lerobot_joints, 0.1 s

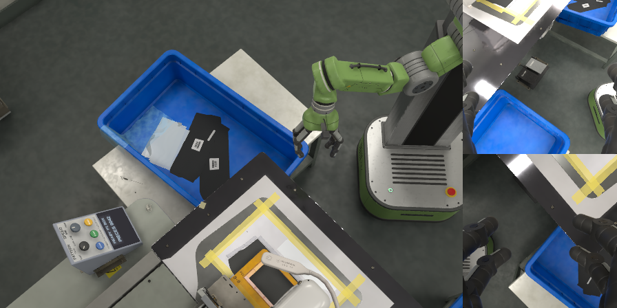R joints 69 -20 56 88 79 -144 83, 304 -533 621, 39 -5 -92, 8 -99 8, 72, tips 18 -48 147, 18 40 147, -18 40 147, -18 -40 147. L joints -4 41 42 14 90 -122 41, 644 -29 713, -11 -73 -67, -98 19 -6, 126, tips 18 74 147, 18 -74 147, -18 -74 147, -18 74 147. Torso joints 819. Camera 873 -669 1926, -38 -7 -92, -5 100 -5
{"right_j1.pos": 69.2, "right_j2.pos": -19.7, "right_j3.pos": 55.8, "right_j4.pos": 87.8, "right_j5.pos": 79.4, "right_j6.pos": -144.3, "right_j7.pos": 83.1, "right_grip.pos": 57, "right_thumb_x.pos": 18.4, "right_thumb_y.pos": -47.8, "right_thumb_z.pos": 146.8, "right_index_x.pos": 18.4, "right_index_y.pos": 39.8, "right_index_z.pos": 146.8, "right_middle_x.pos": -18.4, "right_middle_y.pos": 39.8, "right_middle_z.pos": 146.8, "right_ring_x.pos": -18.4, "right_ring_y.pos": -39.8, "right_ring_z.pos": 146.8, "left_j1.pos": -4.0, "left_j2.pos": 41.4, "left_j3.pos": 42.5, "left_j4.pos": 14.1, "left_j5.pos": 90.4, "left_j6.pos": -121.9, "left_j7.pos": 40.6, "left_grip.pos": 100, "left_thumb_x.pos": 18.4, "left_thumb_y.pos": 74.0, "left_thumb_z.pos": 146.6, "left_index_x.pos": 18.4, "left_index_y.pos": -74.1, "left_index_z.pos": 146.5, "left_middle_x.pos": -18.4, "left_middle_y.pos": -74.1, "left_middle_z.pos": 146.5, "left_ring_x.pos": -18.4, "left_ring_y.pos": 74.1, "left_ring_z.pos": 146.5, "t1.pos": 819.1}

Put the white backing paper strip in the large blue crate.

{"right_j1.pos": 65.3, "right_j2.pos": -14.0, "right_j3.pos": 54.2, "right_j4.pos": 86.2, "right_j5.pos": 78.6, "right_j6.pos": -146.9, "right_j7.pos": 71.7, "right_grip.pos": 46, "right_thumb_x.pos": 18.4, "right_thumb_y.pos": -38.8, "right_thumb_z.pos": 146.8, "right_index_x.pos": 18.4, "right_index_y.pos": 34.8, "right_index_z.pos": 146.8, "right_middle_x.pos": -18.4, "right_middle_y.pos": 34.8, "right_middle_z.pos": 146.8, "right_ring_x.pos": -18.4, "right_ring_y.pos": -34.8, "right_ring_z.pos": 146.8, "left_j1.pos": -4.0, "left_j2.pos": 41.4, "left_j3.pos": 42.4, "left_j4.pos": 14.1, "left_j5.pos": 90.4, "left_j6.pos": -122.0, "left_j7.pos": 40.6, "left_grip.pos": 100, "left_thumb_x.pos": 18.4, "left_thumb_y.pos": 74.0, "left_thumb_z.pos": 146.6, "left_index_x.pos": 18.4, "left_index_y.pos": -74.1, "left_index_z.pos": 146.5, "left_middle_x.pos": -18.4, "left_middle_y.pos": -74.1, "left_middle_z.pos": 146.5, "left_ring_x.pos": -18.4, "left_ring_y.pos": 74.1, "left_ring_z.pos": 146.5, "t1.pos": 819.1}
